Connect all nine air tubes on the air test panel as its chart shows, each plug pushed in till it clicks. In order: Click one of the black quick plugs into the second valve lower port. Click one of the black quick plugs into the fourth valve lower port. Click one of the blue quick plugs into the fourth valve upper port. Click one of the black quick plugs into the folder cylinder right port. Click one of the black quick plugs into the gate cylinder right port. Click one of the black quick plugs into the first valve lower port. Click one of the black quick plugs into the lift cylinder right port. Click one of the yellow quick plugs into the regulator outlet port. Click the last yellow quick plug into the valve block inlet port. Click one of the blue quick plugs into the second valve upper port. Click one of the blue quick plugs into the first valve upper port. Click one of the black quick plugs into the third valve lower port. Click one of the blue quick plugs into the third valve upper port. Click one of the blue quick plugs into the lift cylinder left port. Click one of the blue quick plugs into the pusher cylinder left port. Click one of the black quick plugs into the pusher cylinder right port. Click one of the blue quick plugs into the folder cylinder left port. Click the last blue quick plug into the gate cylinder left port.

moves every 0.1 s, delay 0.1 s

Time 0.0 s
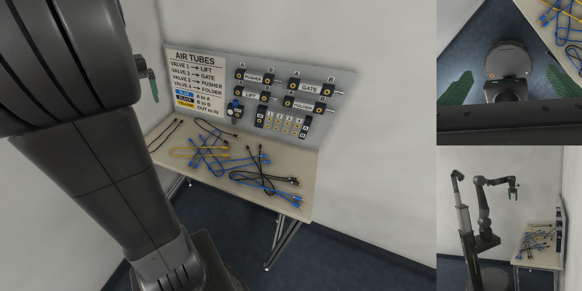C543 R437572374500600500589500546110e469507287 E472543

hold
B501499504
B503498513
R500500500 B505496526
B507495539
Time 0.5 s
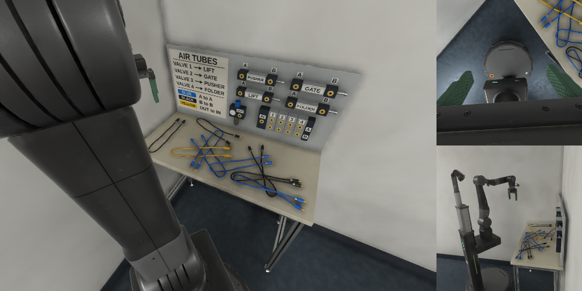C543 R437572374500600500589500546110e469507287 E472543

B510493550
B512492559
B514491567
B515490573
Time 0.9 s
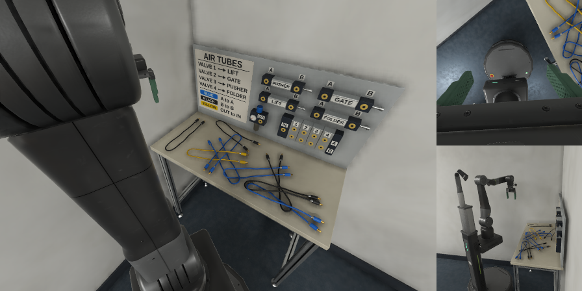C543 R437572374500600500589500546110e469507287 E472543

B516489576
B516489577
B515490575
B514491571
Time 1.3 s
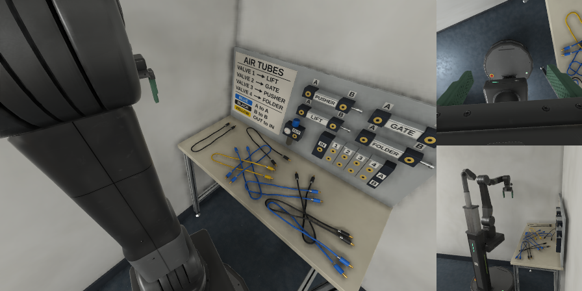C543 R437572374500600500589500546110e469507286 E472543

B513492564
B512492555
B509493545
B507495534
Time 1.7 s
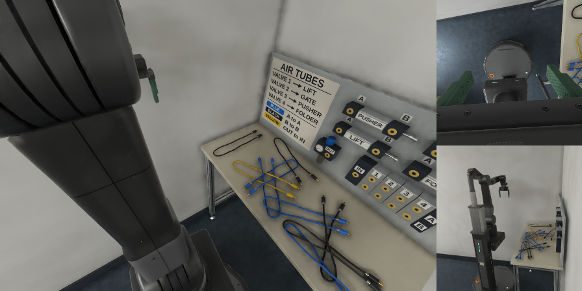C543 R437572374500600500589500546110e469507287 E472543

B504497521
hold
hold
hold
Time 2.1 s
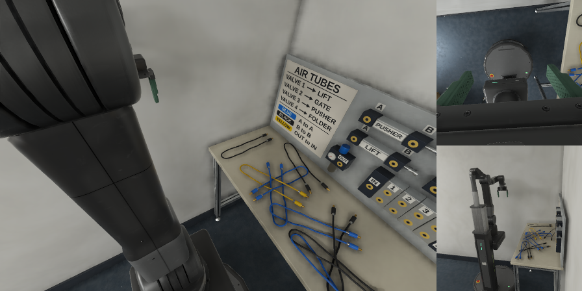C543 R437572374500600500589500546110e469507287 E472543

hold
hold
E490498
E465493
E432487
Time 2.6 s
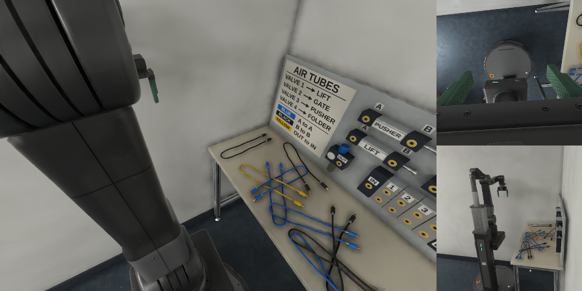C543 R436572373500600500588500547110e468507287 E472543

E403482
E390480
E398482
E425487
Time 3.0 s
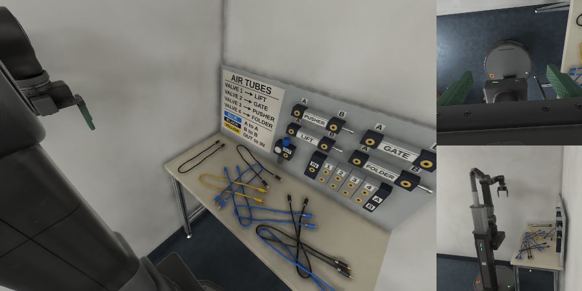C539 R393573344500600500567500574110e452508273 E452540

hold
hold
hold
hold
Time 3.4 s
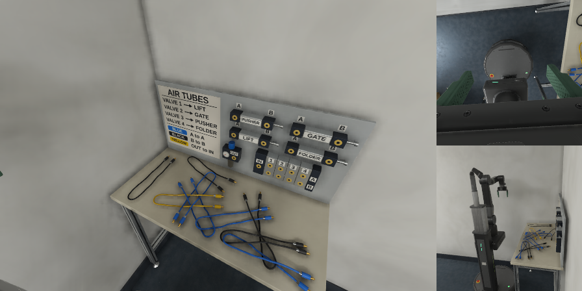C537 R368574313500600500546500589110e444509260 E437537

hold
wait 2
R500502500
R500508500e500508500
R501516500e500517500
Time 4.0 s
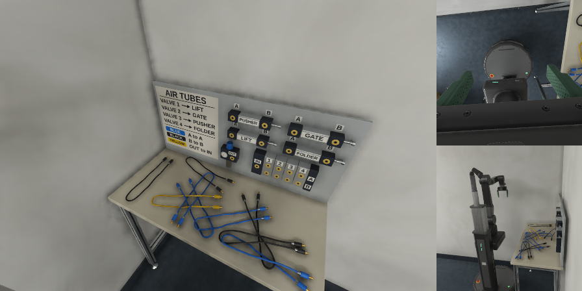C537 R367574312500600500545500589110e443509260 E437537

R501522499e500522500
R500526499e500522500
R500525500e500521500
R500521500e500521500
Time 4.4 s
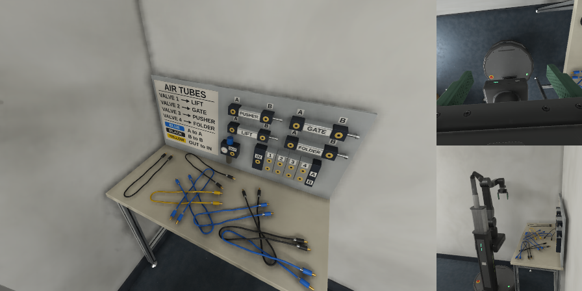C537 R368575312500600500545500589110e443509260 E437537

R500520500e500521500
R500520500e500521500
R501517500e501521500
R501509500e501516500
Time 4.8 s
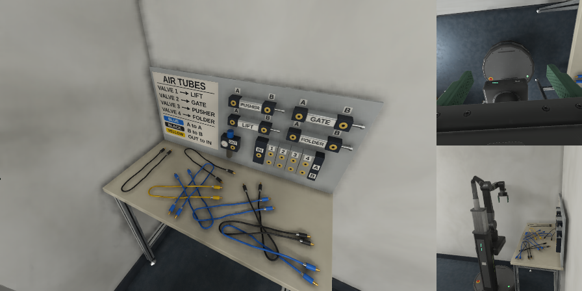C537 R367575312500600500545500589110e443509260 E437537

hold
hold
hold
R500501499
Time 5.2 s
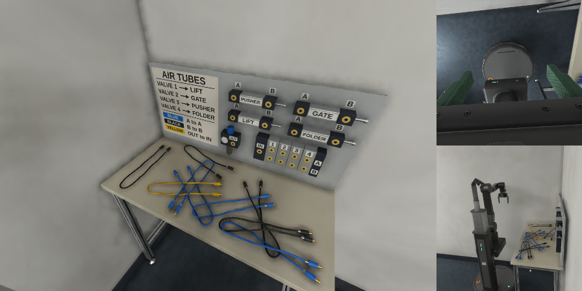C537 R368573313500600500545500589110e443509260 E437537

R500501499500500500460
R506500506501504501460
R515500517502510504460
R526500530504516507500
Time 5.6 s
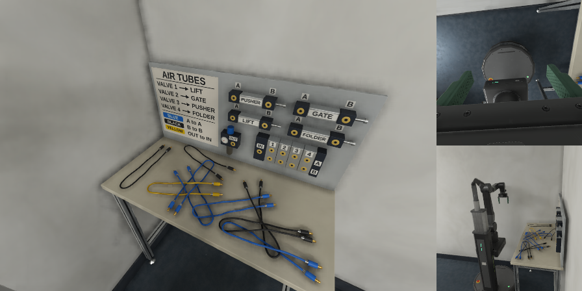C537 R368574313500600500547500588110e444509260 E437537

R535500541507521508460
R541501545508523508460
R545502544508523507462
R548502541507520506500
